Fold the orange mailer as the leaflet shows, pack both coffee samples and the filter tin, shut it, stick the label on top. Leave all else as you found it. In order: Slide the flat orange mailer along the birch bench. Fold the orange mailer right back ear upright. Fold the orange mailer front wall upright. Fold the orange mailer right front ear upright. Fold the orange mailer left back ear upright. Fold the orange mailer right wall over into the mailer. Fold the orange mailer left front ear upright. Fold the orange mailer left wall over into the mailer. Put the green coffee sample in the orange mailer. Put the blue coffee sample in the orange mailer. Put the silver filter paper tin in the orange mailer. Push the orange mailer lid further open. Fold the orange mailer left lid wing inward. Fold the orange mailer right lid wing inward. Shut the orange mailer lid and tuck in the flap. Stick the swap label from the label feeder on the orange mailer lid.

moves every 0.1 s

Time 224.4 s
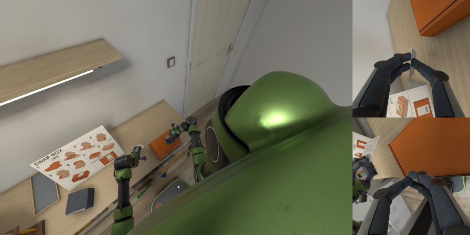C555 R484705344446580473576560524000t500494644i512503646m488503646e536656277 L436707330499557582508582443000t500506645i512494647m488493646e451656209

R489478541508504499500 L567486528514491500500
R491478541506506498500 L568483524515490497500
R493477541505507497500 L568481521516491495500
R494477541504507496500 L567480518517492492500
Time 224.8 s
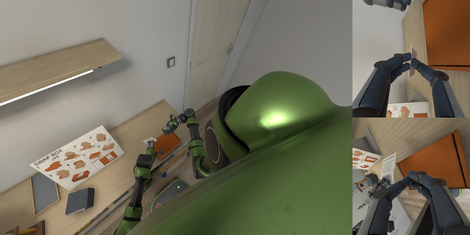C555 R481698359447583483580556523000t500494644i512503646m488503646e535655286 L460701338490542590516590460000t500506645i512494647m488493646e450656210

R495478537503507497500 L562481515516493491500
R497484525502505498500 L543486509511495493500t500492496i500509496m500508496
L521492503
hold
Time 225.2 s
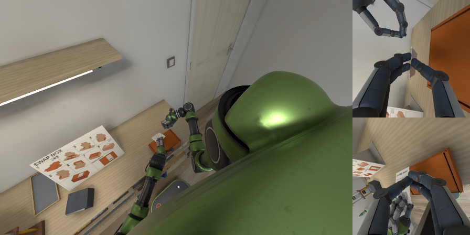C555 R480693368448585487582553519000t500494644i512503646m488503646e534655292 L474696341487532594525593472000t500506645i512494647m488493646e451656212

hold
hold
L500500499
hold
hold
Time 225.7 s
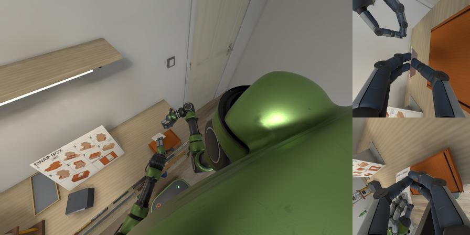C555 R480693368448585488582553519000t500494644i512503646m488503646e534655293 L474696342487532594525593472000t500506645i512494647m488493646e451656212

R499499498
hold
hold
hold
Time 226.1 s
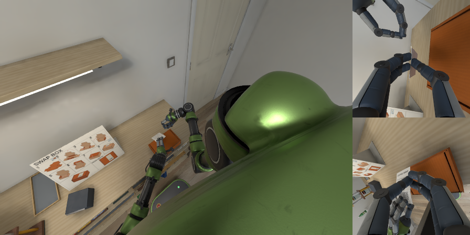C555 R480693368448585488582553519000t500494644i512503646m488503646e534655292 L474696342488532594525593472000t500506645i512494647m488493646e451656212

hold
B499496500
B495485500
B491473500
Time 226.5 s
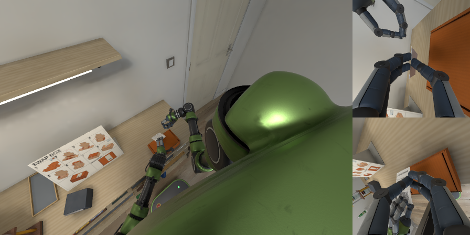C555 R481693368449585488583553520000t500494644i512503646m488503646e536655293 L476696342488531594526593472000t500506645i512494647m488493646e452656212

B489468500
B491472499
B495485499
hold
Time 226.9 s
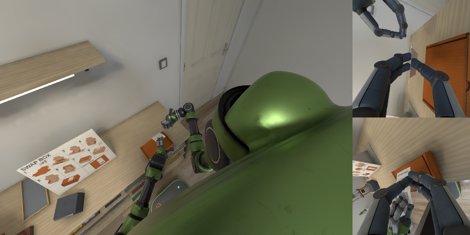C555 R477693367447584487582554519000t500494644i512503646m488503646e529655291 L472697341487532594524593472000t500506645i512494647m488493646e446656210

hold
hold
hold
hold
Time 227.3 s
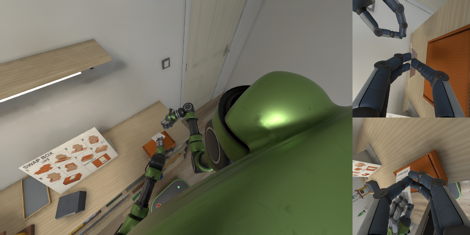C555 R481693368449585488583553520000t500494644i512503646m488503646e537655293 L475696342488531594526593472000t500506645i512494647m488493646e453656213

hold
hold
hold
hold
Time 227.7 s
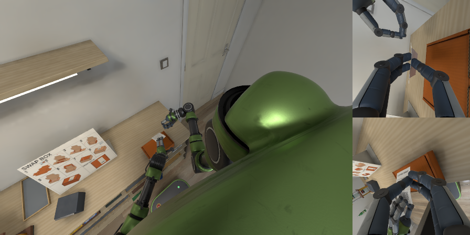C555 R479693368448584487582554519000t500494644i512503646m488503646e533655292 L474697342487532594525593472000t500506645i512494647m488493646e450656212

hold
hold
R483500488500486500500 L500503498
R466501478501472500500 L500507497499500500500
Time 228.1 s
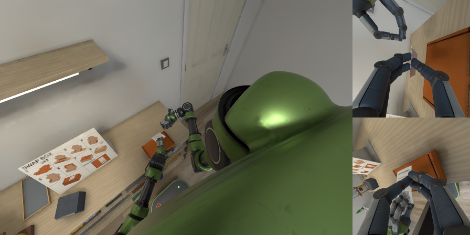C555 R477693366450585483580553527000t500494644i512503646m488503646e534655294 L474697342488532594525593472000t500506645i512494647m488493646e451656212

R457504471501465500500 L499509498500499500500
R461508471500469500500 L497508499
R474512478499479500500 L497511499
R488514488 L499514498
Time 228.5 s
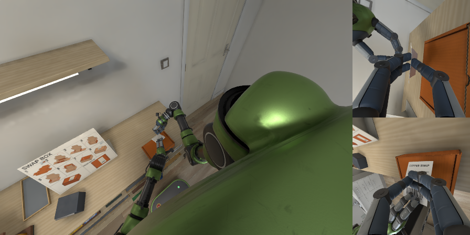C555 R465697357458585467567553552000t500494644i512503646m488503646e529653302 L474701341487532594526593472000t500506645i512494647m488493646e451656212

R498510495 L500511498
R501505498 L501505499t500492497i500510496
hold
hold
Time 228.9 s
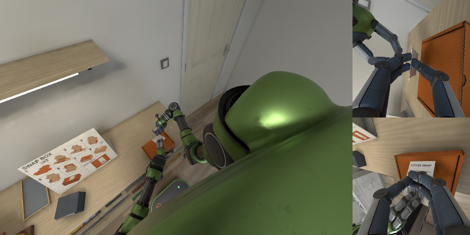C555 R464699356459585466566553553000t500494644i512503646m488503646e527652303 L473703341487532594525593472000t500507645i512494647m488493646e451656212

hold
hold
hold
hold
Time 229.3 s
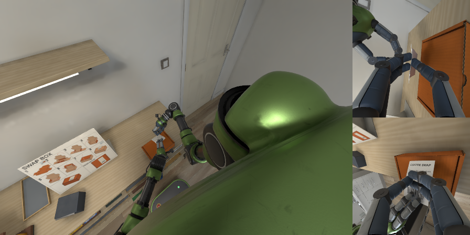C555 R464699356459585467566553553000t500494644i512503646m488503646e528652303 L473703341487532594526593472000t500507645i512494647m488493646e451656212

L500499498
hold
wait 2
R499507497 L499504498500502500500
R498515495 L499509498499503499500
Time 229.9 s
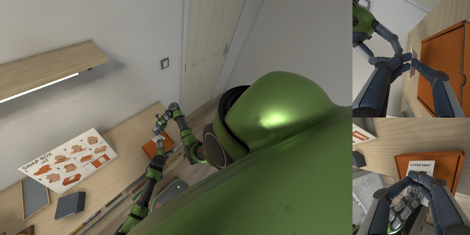C555 R464700356458585467566553553000t500494644i512503646m488503646e528652303 L473704341488532594525593472000t500507645i512494647m488493646e451656212

R497520494 L498513498498504498500
R497521494 L498514498498503498500
R497521494 L500513497
R497522494 L503513495499501500500
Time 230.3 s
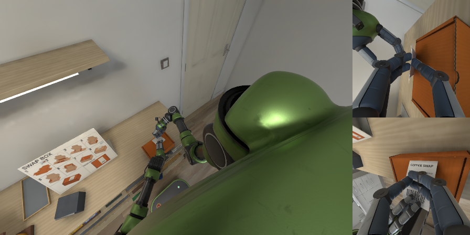C555 R463708354459585466566553553000t500494644i512503646m488503646e527652303 L473709341492534594526591469000t500507645i512494647m488493646e451656212

R497522494 L505512494
R497521494 L505511494
R498521496 L504508494
R499521498 L502504496
